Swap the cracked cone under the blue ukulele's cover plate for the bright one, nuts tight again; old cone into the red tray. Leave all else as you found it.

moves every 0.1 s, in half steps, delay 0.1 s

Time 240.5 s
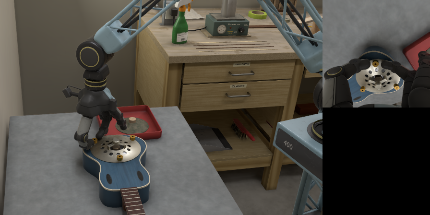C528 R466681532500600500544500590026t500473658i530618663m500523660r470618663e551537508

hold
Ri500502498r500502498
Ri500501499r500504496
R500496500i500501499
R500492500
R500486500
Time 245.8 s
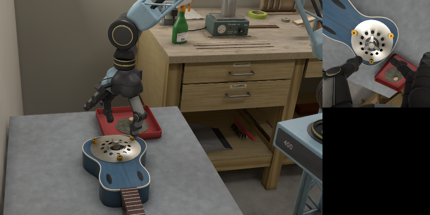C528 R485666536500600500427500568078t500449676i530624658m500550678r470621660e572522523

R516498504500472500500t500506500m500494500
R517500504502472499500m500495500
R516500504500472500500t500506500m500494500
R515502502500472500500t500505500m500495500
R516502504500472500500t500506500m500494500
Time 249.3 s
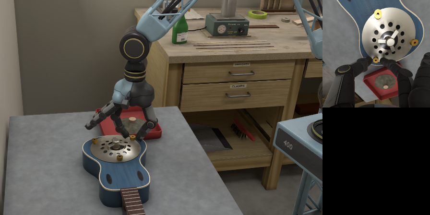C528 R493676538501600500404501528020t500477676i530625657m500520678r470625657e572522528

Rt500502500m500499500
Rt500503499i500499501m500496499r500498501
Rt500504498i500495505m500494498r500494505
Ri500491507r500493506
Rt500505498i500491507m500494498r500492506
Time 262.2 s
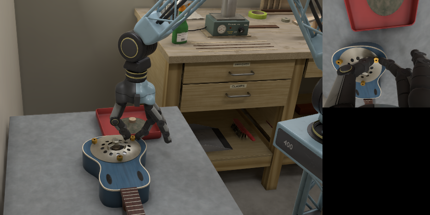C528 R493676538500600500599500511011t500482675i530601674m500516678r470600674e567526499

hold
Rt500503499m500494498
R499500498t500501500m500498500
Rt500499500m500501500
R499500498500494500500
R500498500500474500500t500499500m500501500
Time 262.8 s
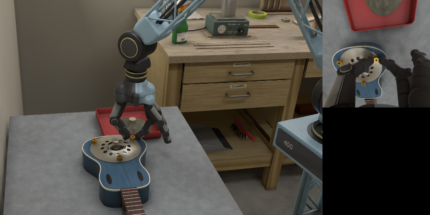C528 R493675538500600500599500510013t500481676i530601674m500518678r470600674e567526498

R500496500500448500500t500499500
R501496502500422500500t500497500m500502500
R500498500500406500500
R500500500501398502500i500511494m500502500r500511494
R500500500501396502500i500516490r500516490
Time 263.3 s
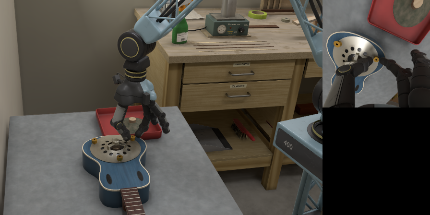C528 R493675538500600500576500565018t500478676i530602673m500520678r470601674e568524504

R500500500500398500500t500499500r500516489e508492546
R500500500500400500500i500507494r500512491
R499502502500402500500i500505496r500509492
R500502500501402502500i500505496r500506495
R500502500501402502500i500506495r500504496
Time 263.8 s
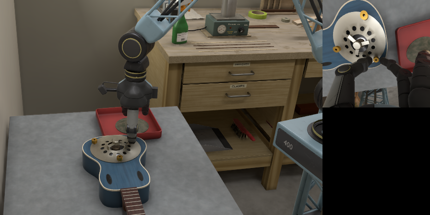C528 R493675538500600500495500600019t500477676i530616664m500520678r470621660e570523515

R500500500500402500500i500505496
R500500500500402500500i500505496
R499500498500402500500i500505496
R502500499500406500500
R500498500500422500500
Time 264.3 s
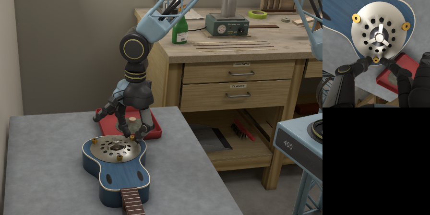C528 R493676538500600500419500559020t500477676i530623658m500520678r470624657e571522523

R500500500500444500500t500501500m500497499
R500500500500470500500t500505500m500494499
R500500500m500495500
hold
Rt500501499i500499501m500497499r500499501
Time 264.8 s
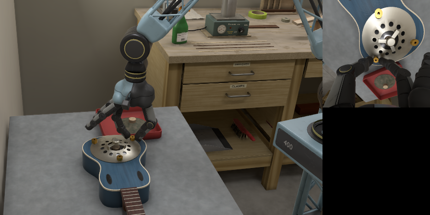C528 R493676538500600500404500528012t500481676i530624657m500516678r470624657e572522527

Rt500503498i500495504m500493497r500497503
Ri500493506r500494505
Rt500505499i500493506m500493498r500492506
R500500500500504500500t500504499i500492506r500492506
R500500500500522500500i500492506r500492506
R500502500500544500500i500493505r500493505
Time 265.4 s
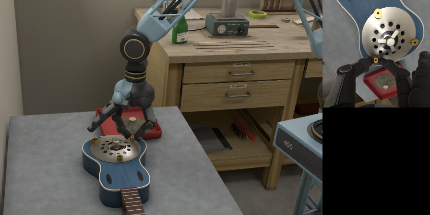C528 R493676538500600500404500529009t500482675i530616664m500515678r470616663e572522527

R502502499500568500500i500493505r500492505e498500484
R502502499498584501500r500492505
R500502500498592501500
R500502500499592498500i500499500m500493497r500494503
R500502500499592498500r500495503
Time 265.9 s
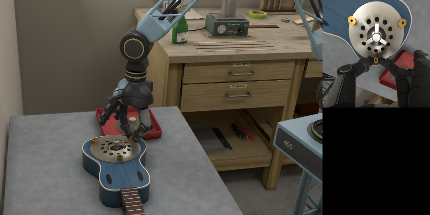C528 R493676538500600500438500578009t500482675i530607671m500515678r470605671e571522522

R502502499500592500500i500499500
R501502498500592500500i500496502
R499502498500592500500
R499502498499592498500i500495502
R499502498499592498500
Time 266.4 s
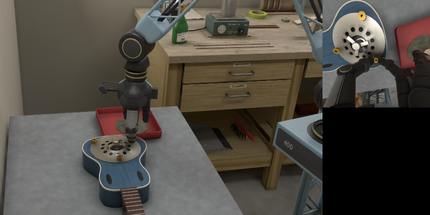C528 R493676538500600500516500599009t500482675i530603672m500515678r470601673e570523513

R499502498500592500500
R499502498500592500500
R502502499500592500500
R500504500499590498500e491508467
R499502498499580498500
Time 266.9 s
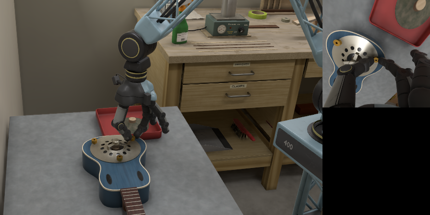C528 R493676538500600500584501555009t500482675i530600673m500515678r470600673e568525504

R499502498500566500500
R500502500502538499500
R500502500500514500500
hold
hold
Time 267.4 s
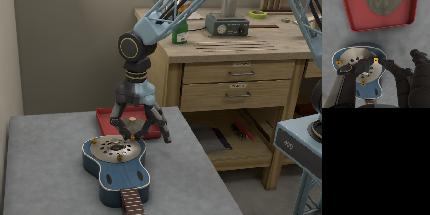C528 R493676538500600500600500510009t500482675i530600673m500515677r470600673e567526498

Rt500502499m500495498
R500500500t500501500m500498500
Rt500499500m500501500
R500500500500494500500
R500498500502474499500t500499500m500501500
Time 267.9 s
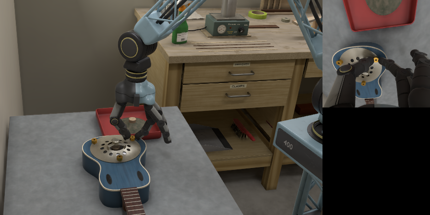C528 R493675538500600500599500510011t500481675i530600673m500516678r470600673e567526499

R500496500502448499500t500499500m500501500
R500498500500422500500t500497500m500503500
R500498500500406500500i500503498r500503498
R498498501500398500500i500513493m500503500r500513492
R500498500501396502500t500498500i500515491m500502500r500516490
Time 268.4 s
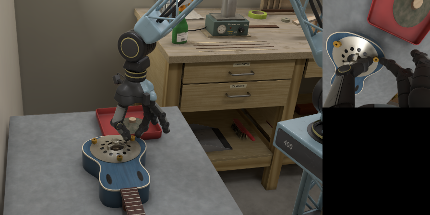C528 R493675538500600500576500565017t500479675i530602672m500519678r470602673e568524504

R500500500500398500500i500514491r500514491
R501502502500400500500i500512491m500501500r500511492
R500502500500402500500i500510493r500509493e505496544
R500502500500402500500
R500500500500402500500i500503498
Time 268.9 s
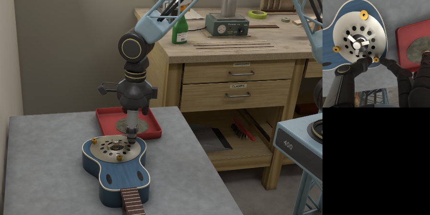C528 R493676538500600500495500600020t500477675i530623658m500521678r470622659e570523514

R499500498498402501500
R500500500498402501500r500501499
R501500502501404502500
R500500500501406502500
R499500498500422500500
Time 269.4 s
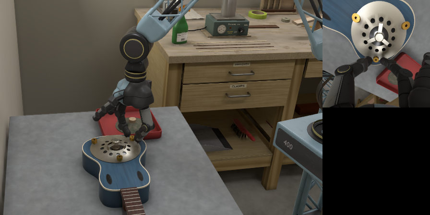C528 R493676538500600500419500559020t500477675i530624657m500521678r470624657e571522523

R500500500500444500500m500499500
R500500500500470500500t500504500m500495500
hold
Rm500495500
Rt500504500
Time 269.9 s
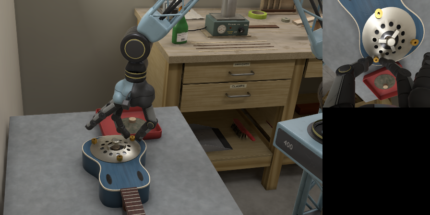C528 R493676538500600500404500528014t500480675i530624657m500517678r470625657e572522528

Rt500501500i500499501m500496499r500498501
Rt500503499i500493506m500493497r500493506
Rr500493506
R500500500500504500500t500504498i500492506m500492497r500492506
R500502500500522500500t500504499i500492506r500492506
R500502500500544500500i500492506r500492506
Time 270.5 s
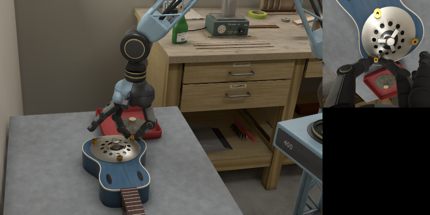C528 R493676538500600500405500530010t500482675i530616664m500515678r470616664e572522527

R502502499500568500500i500492505r500492505
R502502499499584498500i500492505r500492505
R500502500499590498500m500494498r500493504
R500504500500592500500i500494503r500493504e495502474
R502502499500594500500
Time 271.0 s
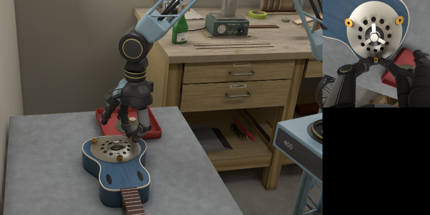C528 R493676538501600500444500583009t500482675i530605671m500514677r470605671e571522521

R502502499500594500500i500495502
R499504498500592500500
R499504498500592500500
R500504500500592500500
R500504500500592500500
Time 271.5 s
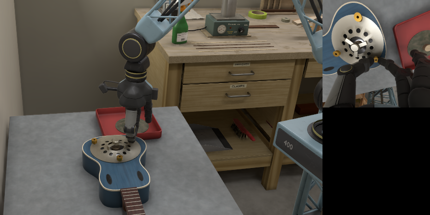C528 R493676538500600500524500597009t500482675i530599674m500514677r470601674e570523513

R500502500500592500500
R499504498499594498500
R499504498499594498500
R500504500500590500500
R500504500500580500500
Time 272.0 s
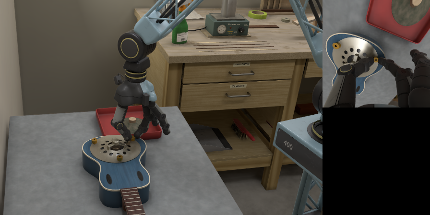C528 R493676538500600500588500548009t500482675i530599674m500515677r470601674e568525504

R500504500500568500500e494508477
R498504501500540500500
R500502500500516500500
hold
hold
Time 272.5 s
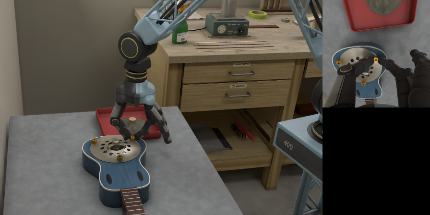C528 R493676538500600500600500510009t500482675i530599674m500515677r470601674e567526499

Rm500496499
R498500501t500501500m500499500
Rt500499500m500501500
R500500500500494500500
R500498500500472500500t500498500
R500496500500448500500t500498500m500501500
R500498500500422500500t500496500m500503500
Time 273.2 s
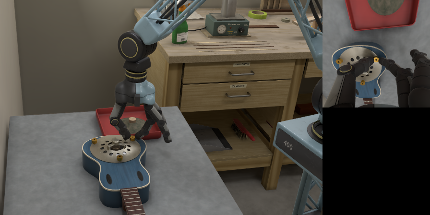C528 R493675538500600500598500518011t500481675i530599674m500516678r470601674e567526499

R500498500500406500500t500497500m500503500
R499498502501398502500i500502499r500502499
R499498502501396502500i500512493m500502500r500512493
R500500500501398502500t500499500i500515491r500516490
R499502498500400500500i500515491r500516489
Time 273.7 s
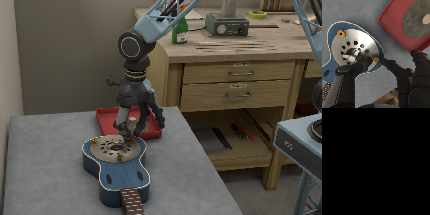C528 R493675538500600500554500584018t500478675i530603672m500519678r470604672e569524508

R502502499500402500500i500511492r500513490
R500502500500402500500i500510492m500501500
R500502500501402502500i500507494r500505495e505496542
R500500500501402502500i500505496r500503498
R501500502500402500500
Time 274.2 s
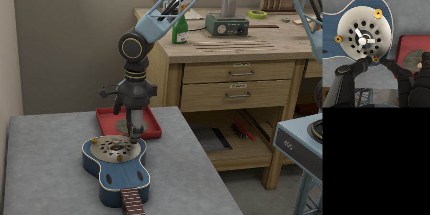C528 R493676538500600500468500595020t500477676i530622659m500521678r470623659e570523518

R500500500500402500500
R499500498500406500500
R500500500500424500500
R500500500500444500500t500501500m500499500
R499500498500470500500t500504500m500496500
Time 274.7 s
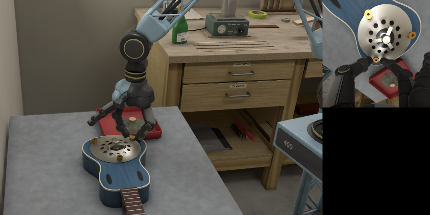C528 R493676538500600500409500541020t500477676i530624657m500521678r470625657e571522526

hold
Rt500504500m500496500
Rt500500501m500499500
R501500502500500500500t500503499i500497503m500495498r500497502
Rt500504498i500493506m500494497r500493506
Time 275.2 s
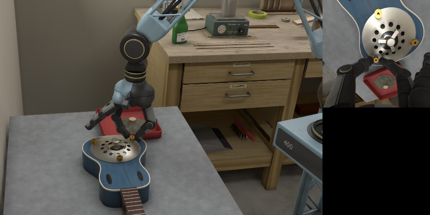C528 R493676538500600500404500528013t500481676i530624657m500517678r470624657e572522527

Rt500505498i500493506m500493498r500493506
R500500500500504500500i500492506m500495499r500492506
R500500500500522500500i500492506r500492506
R500502500500544500500i500492506r500492506
R500504500500568500500i500492505r500492505
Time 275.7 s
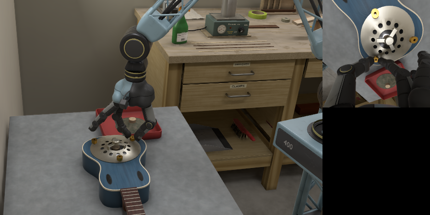C528 R493675538500600500407500537008t500483675i530613666m500514677r470613666e572522527

R500504500500584500500i500493504m500495498r500493504
R500504500500592500500i500495503r500495503
R500504500500592500500i500494503m500496499r500495503
R502504499500592500500e495504474
R502504499500592500500
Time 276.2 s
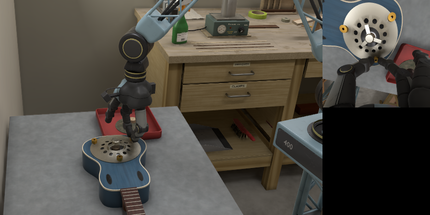C528 R493676538500600500458500591007t500483675i530603672m500514677r470604672e570522519

R502504499498594499500
R500504500499594498500
R500504500500592500500
R501504498500592500500i500499501r500498500
R502504499500592500500
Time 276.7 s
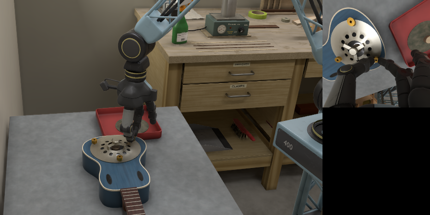C528 R493676538500600500539500592007t500483675i530601673m500514677r470602673e569523511

R499504498499592498500
R499504498499592498500
R500504500500592500500
R499504498500582500500
R499504498500568500500
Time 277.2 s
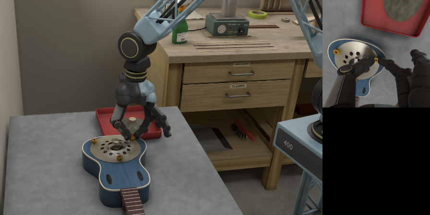C528 R493675538500600500594500534007t500484675i530600674m500514677r470600673e568525502

R500504500499540498500
Rm500495498r500500501
R499504498500502500500t500502500
hold
hold
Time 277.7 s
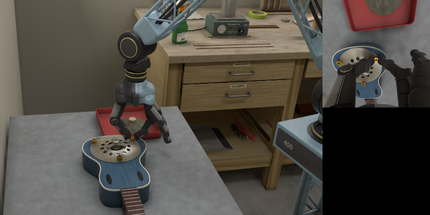C528 R493675538500600500600500510007t500484675i530600674m500514677r470600674e567526497

R500502500t500501500m500496499
R500500500m500499500
Rt500499500m500501500
R500502500500494500500
R500500500500474500500t500498500m500501500
R499498498500448500500m500501500
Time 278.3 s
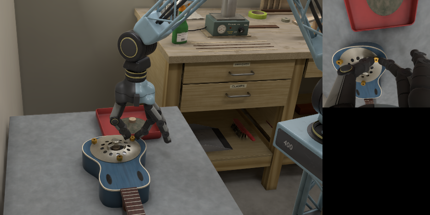C528 R493675538500600500599500513009t500483675i530600674m500515677r470600674e567526498

R499498498500422500500t500497500m500503500
R500498500500406500500m500503500e510488545
R501498502501398502500
R501498502501396502500t500498500i500507496r500507496
R500500500500398500500t500498501i500515490m500501501r500516490
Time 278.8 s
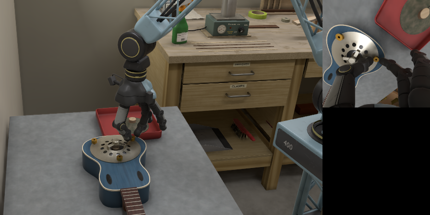C528 R493675538500600500562500578015t500480675i530600674m500519677r470600674e569524506

R499500498500400500500t500498501i500516490m500502501r500516490
R500502500500402500500t500498501i500515489r500515489
R500502500500402500500i500510492r500510492
R500502500500402500500i500507494r500507494
R500500500501402502500t500499500r500504496
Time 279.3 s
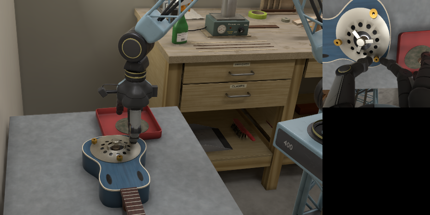C528 R493675538501600500477500597019t500478676i530621660m500520678r470621660e570523515

R500500500501402502500
R500500500500402500500i500501499e505498542
R500500500500406500500r500501499
R500500500500422500500
R499500498500444500500t500502500m500499500
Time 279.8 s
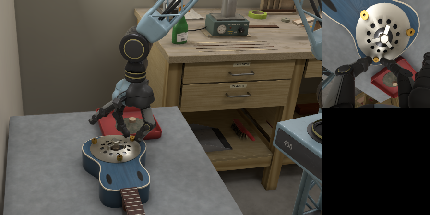C528 R493676538500600500411500545020t500477676i530624657m500520678r470624657e571522525

R499500498500470500500t500505500m500496500
Rt500505500
Rt500505500m500495500
Rt500502499i500500501m500497499r500500501
Rt500505498i500495505m500493497r500496504
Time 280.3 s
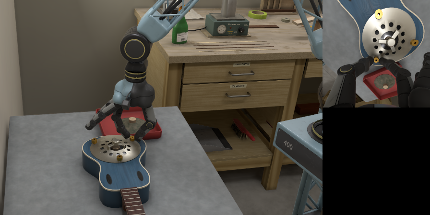C528 R493676538500600500404500528012t500481676i530624657m500517678r470624657e572522527

Ri500493506r500493506
Rt500505498i500491508r500493506
R500500500500504500500i500493506r500492506
R501502502500522500500i500495503m500495499r500492506
R501502502500544500500i500496503r500492506
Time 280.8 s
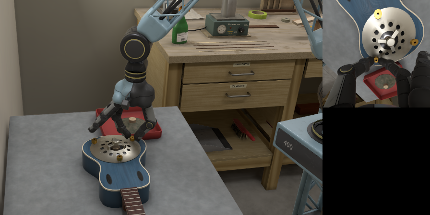C528 R493676538500600500405500530008t500483675i530614666m500515677r470615665e572522527

R500502500500568500500r500492505
R500504500500584500500
R500504500499592498500i500501499r500495503
R502504499498592499500r500495503
R502504501500592500500
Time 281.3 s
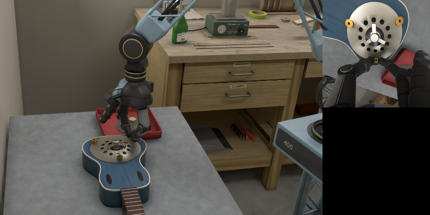C528 R493676538500600500444500583007t500484675i530610669m500514677r470606671e571522521

R502504501500594500500
R502504499500594500500
R500504500499594498500
R502504499499592498500
R499504498500592500500e492506471
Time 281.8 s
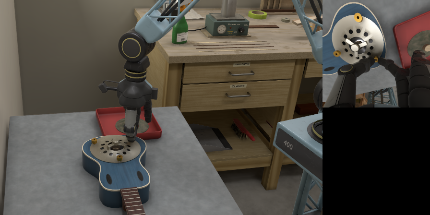C528 R493675538500600500524500597006t500484675i530607671m500514677r470602673e569523512

R502504499500592500500
R502504499499594498500
R501504498499594498500
R499504498500592500500
R499504498500582500500
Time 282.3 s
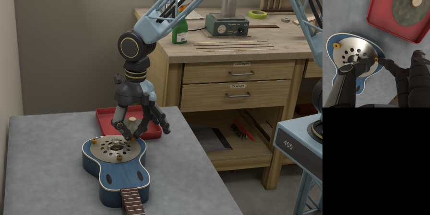C528 R493675538500600500588500548006t500484675i530606671m500514677r470602673e568525504

R499504498500566500500
R500504500499540498500
hold
hold
hold
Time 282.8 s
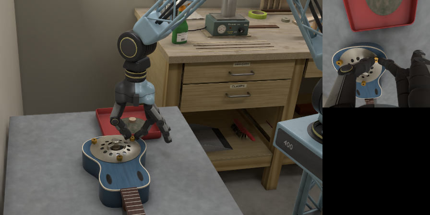C528 R493675538500600500599500510006t500484675i530606671m500514677r470602673e567526498

R499502498t500501500i500503498r500499500
R499500498i500501499m500499500
Rt500499500i500501500m500501500r500501500
R499502498500496500500r500501500
R500500500500474500500t500499500i500502499m500501500
R502498499501448502500t500498500i500501500m500501500
